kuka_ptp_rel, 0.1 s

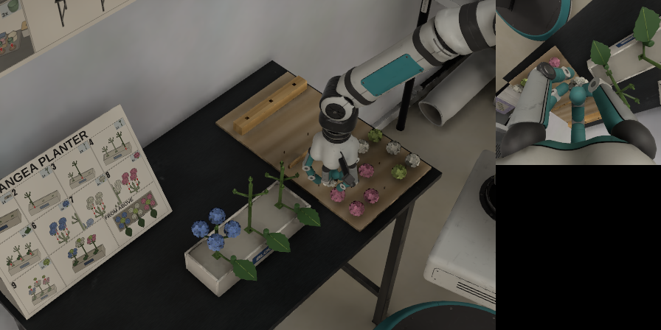R joints -10 9 132 -1 40 23, 432 62 193, 0 -1 -100, 97 -23 0, 33, tips 0 -24 147, -11 5 125, 16 23 147, 12 -18 99, -24 -8 147. Torso joints 672. Base. Camera 37 1121 1545, 32 -56 -76, -87 -49 0

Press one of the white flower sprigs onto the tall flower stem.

PTP_REL {A1 -1.54, A2 0.99, A3 -3.47, A4 0.08, A5 2.35, A6 0.47}
GRIP(18.1)
